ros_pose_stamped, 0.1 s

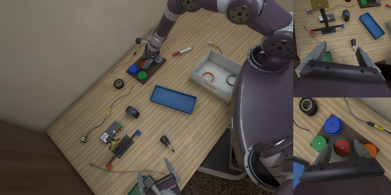R 595 -286 51, 46 16 -87, 34 -94 0, 72. L 379 283 221, 46 -50 -73, -76 -65 -3, 94. Base. Camera 321 277 842, 23 -38 -90, -96 -26 -14
right_pose: {position: {x: 0.5945, y: -0.2863, z: 0.0515}, orientation: {x: -0.953, y: -0.165, z: -0.250, w: 0.042}}
right_gripper: {position: 0.0721}
left_pose: {position: {x: 0.3793, y: 0.2830, z: 0.2213}, orientation: {x: 0.842, y: -0.396, z: 0.338, w: 0.141}}
left_gripper: {position: 0.0940}
base: {forward: 0.0000, left: 0.0000, turn_left: 0.000}

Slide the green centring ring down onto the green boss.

right_pose: {position: {x: 0.5946, y: -0.2862, z: 0.0455}, orientation: {x: -0.953, y: -0.165, z: -0.250, w: 0.042}}
left_pose: {position: {x: 0.3793, y: 0.2830, z: 0.2212}, orientation: {x: 0.842, y: -0.396, z: 0.338, w: 0.141}}
base: {forward: 0.0001, left: 0.0000, turn_left: 0.000}
